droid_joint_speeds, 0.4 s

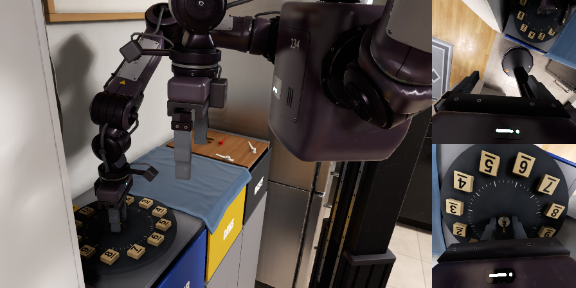R joints 96 13 -126 86 -56 8 -5, 487 -64 50, 0 0 -100, 19 98 0, 34. L joints 148 46 -116 136 -74 40 160, 329 160 342, 0 0 -100, -28 -96 0, 110. Torso joints 871. Base. Camera 365 605 553, -14 -90 -40, -99 14 5

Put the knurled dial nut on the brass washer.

[0.00, 0.01, 0.00, 0.01, 0.00, 0.00, 0.00, 0.86, 0.00, 0.00, 0.00, 0.00, 0.00, 0.00, 0.00, 0.00, 0.000, 0.000, 0.000, 0.000]
